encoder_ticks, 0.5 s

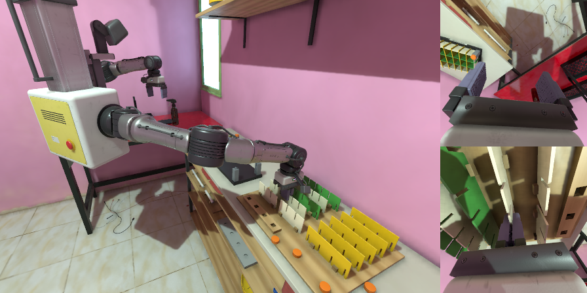R joints 78 102 -98 72 98 -72 -83, 245 -795 57, 0 -1 -100, -79 61 0, 2. L joints 112 19 -87 99 113 -97 82, 449 12 336, 0 0 -100, 0 100 0, 94. Torso joints 219. Base. Camera -442 -883 557, 80 44 -41, 48 -88 -1
2937,3207,938,2871,3163,1224,1099,2,3327,2264,1063,3176,3332,946,2982,94,219,0,0,2048

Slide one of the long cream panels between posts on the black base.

2949,3235,1081,2897,3113,1077,1112,0,3327,2264,1063,3175,3332,946,2982,94,219,0,0,2048
